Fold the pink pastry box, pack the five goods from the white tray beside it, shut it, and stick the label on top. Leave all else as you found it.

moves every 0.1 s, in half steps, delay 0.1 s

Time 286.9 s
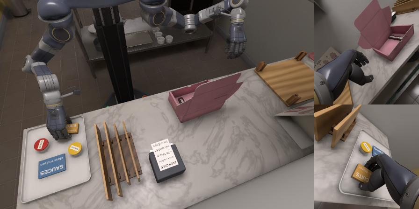C556 R403681335500600498515498401051t515507624i521574626m504572625r487573622l472590609e345656415 L598639427500599483501517599042t515482624i521425626m504424625r487424622l473422609e554640497

Ri500494500m500500499r500494500
Ri500494499r500494499
Rt500505500i500498499m500498499r500498499
Rt501513500i500496499m500496500r500498499
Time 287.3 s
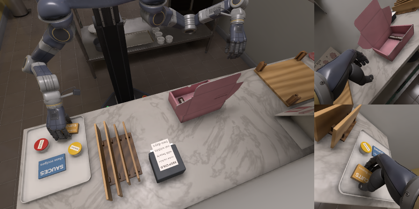C556 R403681335500600497515497401048t515506624i521569626m504570625r487568622l472590609e345656414 L598639427500599483501517599042t515482624i521425626m504424625r487424622l473422609e554640497

Rt501520499i500493498m500494499
Rt501522498i500491498
Ri500491498m500495499
Ri500490498r501497499
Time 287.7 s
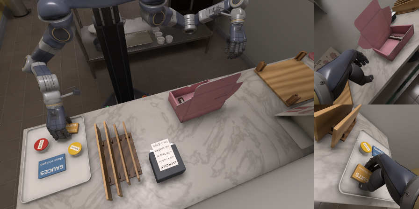C556 R403681335500600498515498401045t515508624i521568625m504568625r487567622l472590609e345656415 L598639427500599483501517599042t515482624i521425626m504424625r487424622l473422609e554640497

hold
hold
hold
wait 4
R500482500
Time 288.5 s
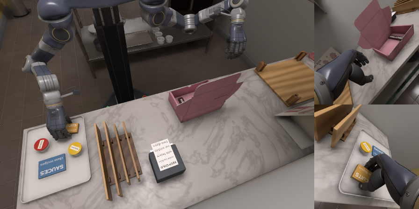C556 R403681335500600498515498401045t515508624i521567626m504568625r488567622l472590609e345656415 L598639427500599483501517599042t515482624i521425626m504424625r487424622l473422609e554640497

R500448500e488478469
R505416504500496500500e481462450
R516394508500488500500e480450431
R540394515500478500500e485446417
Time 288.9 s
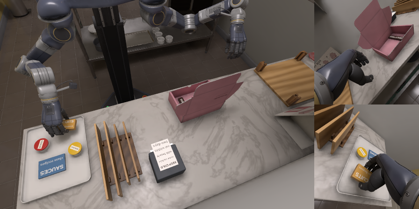C556 R404668335500600498518498402045t515508624i521568626m504568625r488567622l472590609e343652408 L598639427500599483501517599042t515482624i521425626m504424625r487424622l473422609e554640497

R568408523500466500500t500520498m500494498r500498500e498442408
R593436527500456500500e515452408
R613470530500452500500e532470413
R624492532502452499500e550484415
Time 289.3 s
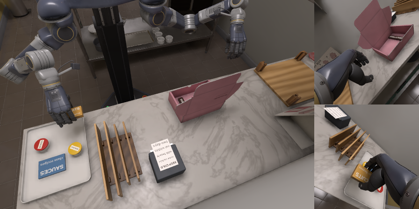C556 R417652339500600497539497408045t515508624i521568626m504568625r488568622l472590609e343640389 L598639427500599483501517599042t515482624i521425626m504424625r487424622l473422609e554640497

R625500531502452499500e561484417
R625500531499450498500e570486423
R625500531499450498500e578486427
R625500534500450497500e586484434
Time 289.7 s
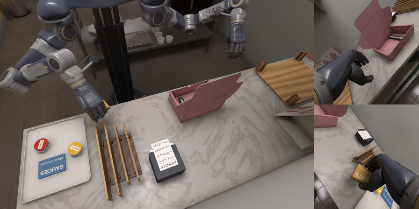C556 R445651346501600498570498429045t515508624i521568626m504568625r488568622l472590609e356635370 L598639427500599483501517599042t515482624i521425626m504424625r487424622l473422609e554640497

R625500534500450497500e593484441
R625500531499450498500e599484449
R624500529499452498500e605484457
R623500530499454498500e604484467
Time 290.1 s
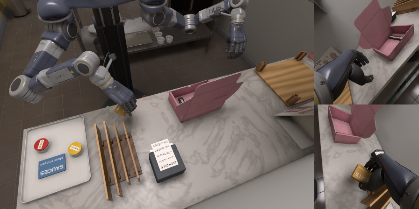C556 R477651354502600499593498464045t515508624i521568626m504568625r488568622l472590609e376631357 L598639427500599483501517599042t515482624i521425626m504424625r487424622l473422609e554640497

R619502533500456497500e605486479
R615504533500462497500e605486489
R610508534499468498500e604488497
R606510535499472498500e602490506
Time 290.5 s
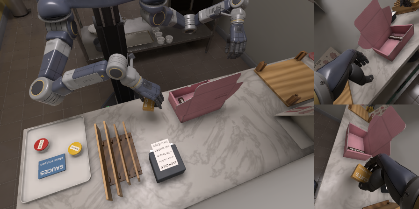C556 R503652361502600500600498495045t515508624i521568626m504568625r488568622l472590609e400627351 L598639427500599483501517599042t515482624i521425626m504424625r487424622l473422609e553640497

R604512536500474497500e598490513
R603512537500476497500
R602512535499478498500t499520498m501493497r500497499
R602514535499478498500
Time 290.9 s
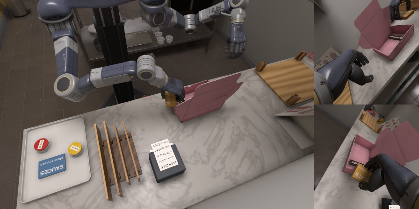C556 R527654370502600501599498515045t515508624i521568626m504568625r488568622l472590609e423624354 L598639427500599483501517599042t515482624i521425626m504424625r487424622l473422609e553640497

R602514535499478498500
R598512533498478497500e598478558
R591512531498480497500e595474567
R577510526499484498500e584472573
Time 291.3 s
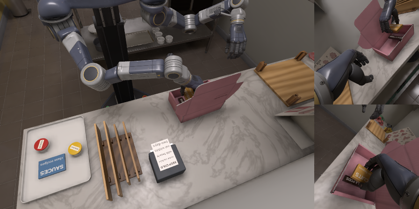C556 R549657378502600501595498532045t515508624i521568626m505567625r487567622l472590609e445621365 L598639427500599483501517599042t515482624i521425626m504424625r487424622l473422609e553640497

R542506514499490498500
R510502500
hold
hold
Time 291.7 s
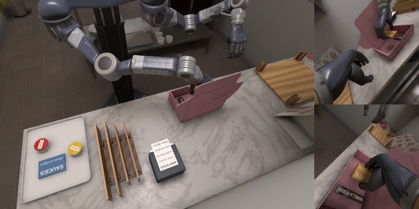C556 R558658381502600501592498538045t515508624i521568626m505567625r487567622l472590609e457617375 L598639427500599483501517599042t515482624i521425626m504424625r487424622l473422609e553640497

hold
hold
R498500501
R497500500
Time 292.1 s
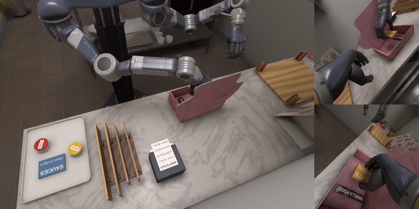C556 R557658381502600501593498538045t515508624i521568626m505567625r487567622l472590609e456617375 L598639427500599483501517599042t515482624i521425626m504424625r487424622l473422609e553640497

hold
hold
hold
R505526504
R512552506
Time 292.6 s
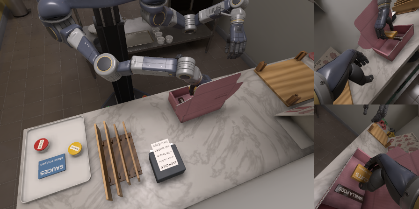C556 R558659380503600501593497538045t515508624i521568626m505567625r487567622l472590609e457617375 L598639427500599483501517599042t515482624i521425626m504424625r487424622l473422609e553640497

R507564507
R501564502
R496560501
R496552501
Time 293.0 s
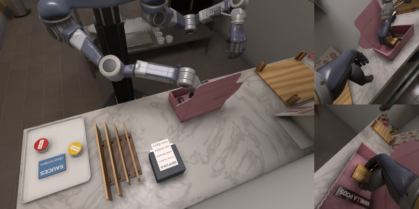C556 R560672381502600501593498538045t515508624i521568626m505567625r487567622l472590609e459622379 L598639427500599483501517599042t515482624i521425626m504424625r487424622l473422609e553640497

R497538502
R498526504
hold
R496502501
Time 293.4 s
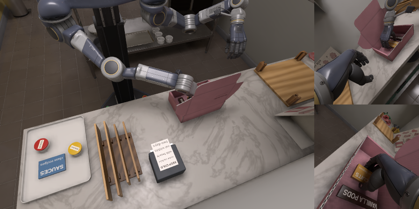C556 R560681381502600501593498538045t515508624i521567626m505567625r487567622l472590609e459626381 L598639427500599483501517599042t515482624i521425626m504424625r487424622l473422609e553640497

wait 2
Rt500510500i500495499m500497499r500499500
Rt500499500i500499500m500499500r500499500
Rt500498500i500502500m500501500r500502500l500501499
Rt500498500i500503500m500503500r500503500l500503499
Rt500497500i500504500m500504500r500505500l500504498
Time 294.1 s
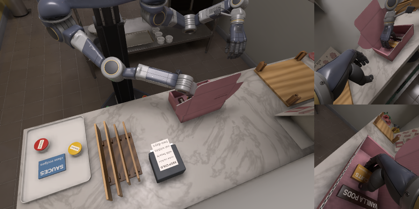C556 R560681381502600501593498538048t515506624i521568626m505568625r487568622l472590609e459627381 L598639427500599483501517599042t515482624i521425626m504424625r487424622l473422609e553640497

Rt500494500i500512500m500512500r500511500l500507497
Rt500487499i500521499m500520500r500516500l500507497
Rt500487499i500517499
Rt500490499r500512499l499506497
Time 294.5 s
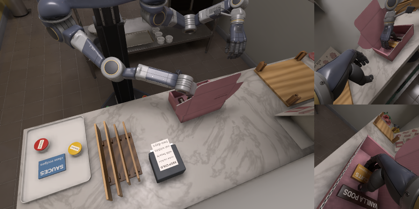C556 R559681381502600501593498538066t515500624i521581626m505580625r487579622l473594608e459627381 L598639427500599483501517599042t515482624i521425626m504424625r487424622l473422609e553640497

Rt500499500m499503500l499502499
Rt500508501l500496502
Rr500501500
R497476502t500508500
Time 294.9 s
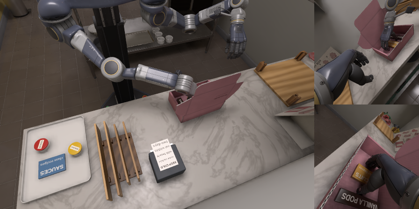C556 R559681381502600501593498538083t515492623i521590625m504590625r487590621l473596607e459627381 L598639427500599483501517599042t515482624i521425626m504424625r487424622l473422609e553640497

R498440504t500504500
R495414503t500505501i499497501m500499500e498460480
R491404504500502500500t500502500i499500500m501500500
R468420493500504500500
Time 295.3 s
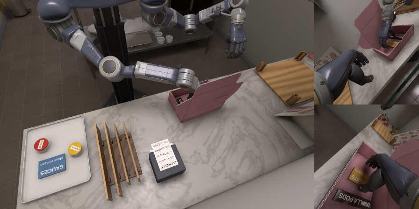C556 R559671381503600501593497538074t515501624i521590625m504590625r487591621l473593608e458622378 L598639427500599483501517599042t515482624i521425626m504424625r487424622l473422609e553640497

R436448479500508500500i500502500m500501500
R409470469503510500500
R392478462503512500500e400520429
R379482458500514500500e390520436
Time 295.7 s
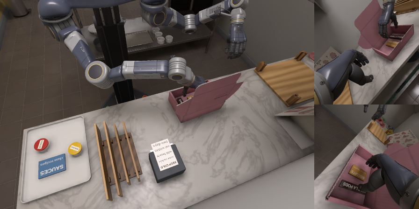C556 R548658377503600501595497533073t515503624i521591625m504591625r487591621l473593608e446622366 L598639427500599483501517599042t515482624i521425626m504424625r487424622l473422609e553640497

R375482456500516500500e388516447
R375482456501516502500e386518461
R375484456501516502500e390516473
R376486454501516502500e390514483
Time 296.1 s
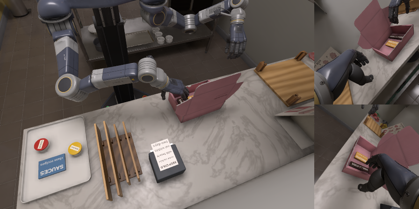C556 R522654368504600500598496521073t515503624i521591625m504591625r487591621l473593608e421626354 L598639427500599483501517599042t515482624i521425626m504424625r487424622l473422609e553640497

R376488451501520502500
R378490447501522502500
R379492444501524502500e394516514
R381496440501528502500e395512521
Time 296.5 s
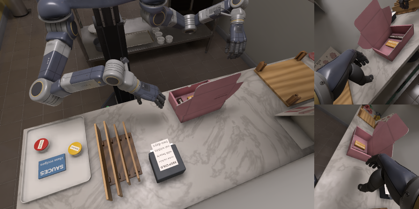C556 R495652357504600500600497506073t515503624i521591625m504591625r487591621l473593608e395630352 L598639427500599483501517599042t515482624i521425626m504424625r487424622l473422609e553640497

R381498437501530502500e401514529
R381498437501530502500e406514538
R383498436501530502500e415514543
R383500436501530502500e422512546
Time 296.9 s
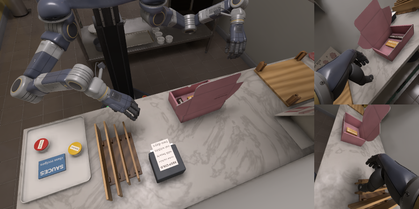C556 R469651343503600500599497484073t515503624i521591625m504591625r487591621l473593608e373634359 L598639427500599483501517599042t515482624i521425626m504424625r487424622l473422609e554640497

R384500438498530501500e431510547
R383500439498532501500e439510549
R383500439500532500500e448506547
R386502437500530500500e455504544
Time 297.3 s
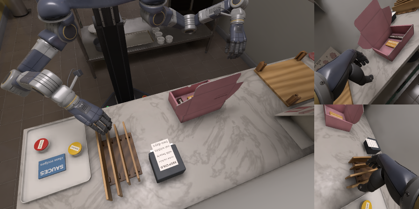C556 R444651329503600499592497462073t515503624i521591625m504591625r487591621l473593608e357636370 L598639427500599483501517599042t515482624i521425626m504424625r487424622l473422609e553640497

R394516438500530500500e467512540
R408538443501530502500e478520538
R439566460500524503500e491532536
R472582478498516501500e502540533
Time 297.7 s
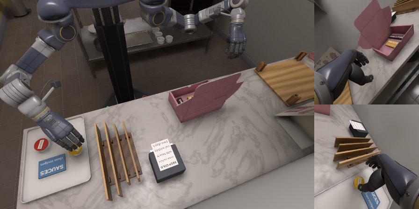C556 R421655316503600499581497441073t515503624i521591625m504591625r487591621l473593608e350639379 L598639427500599483501517599042t515482624i521425626m504424625r487424622l473422609e553640497

R493556493
R500518500
hold
hold
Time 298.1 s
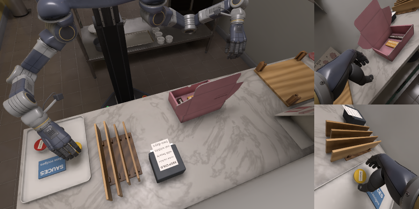C556 R418667313502600498577497436073t515503624i521591625m504591625r487591621l473593608e350645384 L598639427500599483501517599042t515482624i521425626m504424625r487424622l473422609e553640497

R498500501
hold
R498510501t500497500i500503500m500503500r500504500l500502499
R500528503
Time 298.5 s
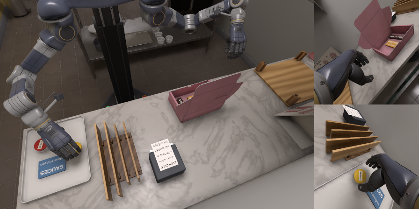C556 R418667313502600498577497436073t515503624i521591626m504591625r487591621l473593608e350645384 L598639427500599483501517599042t515482624i521425626m504424625r487424622l473422609e553640497

R500540503r500503500
R500540503
R498534501l499503499
R500528503
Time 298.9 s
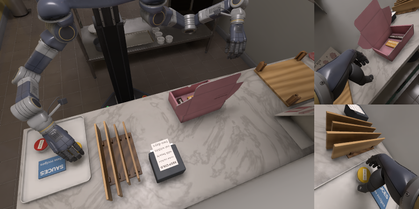C556 R418675313502600498577497436079t515500624i521594626m504593625r487594621l473592608e351649387 L598639427500599483501517599042t515482624i521425626m504424625r487424622l473422609e553640497

R498518501
R498508501
hold
hold
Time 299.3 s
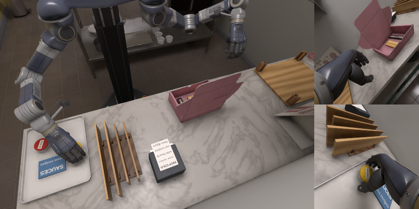C556 R418679313502600498577497436079t515500624i521594626m504593625r487594621l472595607e352651388 L598639427500599483501517599042t515482624i521425626m504424625r487424622l473422609e553640497

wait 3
R501498502
hold
R498498501
hold
hold
Rt500506500i500497500m500496500r500496500l500496501
Ri500496500m500495500r500495500l500496502
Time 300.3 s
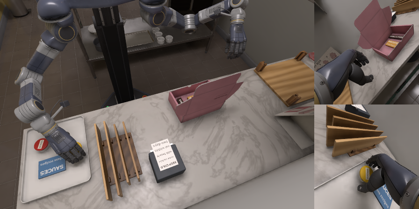C556 R418678313502600498577497436079t515500624i521594626m504593625r487594621l472595607e352651388 L598639427500599483501517599042t515482624i521425626m504424625r487424622l473422609e553640497

Rt500506500i500496500m500495500r500495500
Rt500506500i500496500m500495500r500495500l500491501
Rt500506500i500496500m500495500r500495500l501493501
Rt500505500i500496500m500495500r500495500l500494500
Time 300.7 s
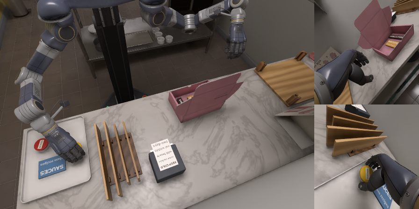C556 R418678313502600498577497436065t515508624i521588625m504587625r487588621l472586609e352651388 L598639427500599483501517599042t515482624i521425626m504424625r487424622l473422609e553640497

Rt500505500i500496500m500495500r500495500l500496500
Rt500504500i500496500m500495500r500495500l500495500
Rt500504500i500495500m500495500r500495500l500495500
Rt500504500i500495500m500495500r500495500l500495500
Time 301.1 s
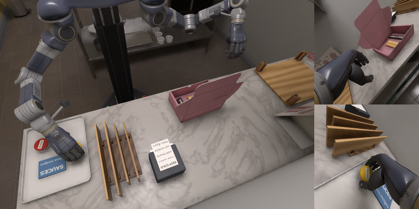C556 R418678313502600498577497436054t515513624i521583625m504581625r487581621l472580609e352651388 L598639427500599483501517599042t515482624i521425626m504424625r487424622l473422609e553640497

Rt500504500i500495500m500495500r500495500l500495500
Rt500499500i500495500m500499500r500495500l500495500
Ri500495500r500495500l500495500
Rt499500500i501500500r500496500l500499500
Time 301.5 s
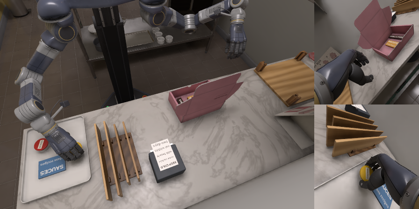C556 R418678313502600498577497436049t516514624i521578626m504578626r488575622l472574609e352651388 L598639427500599483501517599042t515482624i521425626m504424625r487424622l473422609e553640497

Rt500509499i500498499m500498499l500501500
Rt501516498i500495499m500496499
Rt501518498i500491499m500494499
Ri500490499
